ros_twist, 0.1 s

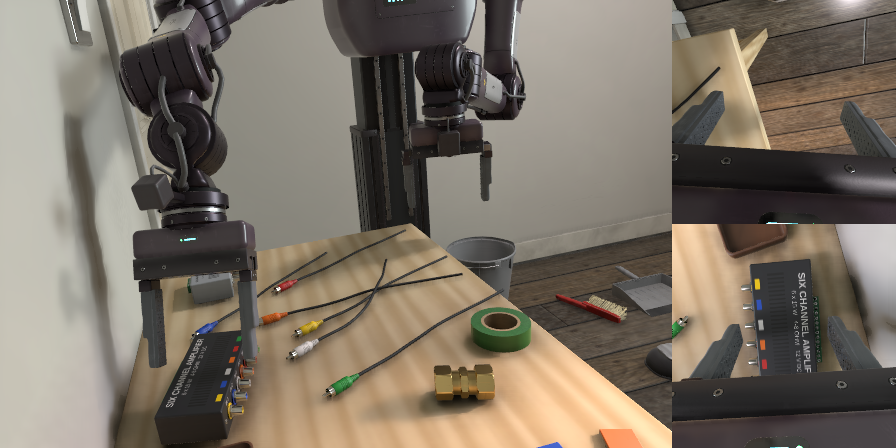R 684 -459 52, 41 -10 -91, -23 -97 0, 80. L 370 -58 62, 0 0 -100, 27 96 0, 110. Camera 1155 -406 317, -93 18 -32, 23 97 -11

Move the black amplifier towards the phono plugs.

right_twist: {linear: {x: -0.001, y: -0.002, z: -0.017}, angular: {x: 0.00, y: 0.00, z: 0.00}}
right_gripper: {position: 0.080}
left_twist: {linear: {x: 0.015, y: -0.003, z: 0.031}, angular: {x: -0.26, y: -0.21, z: -0.04}}
left_gripper: {position: 0.110}
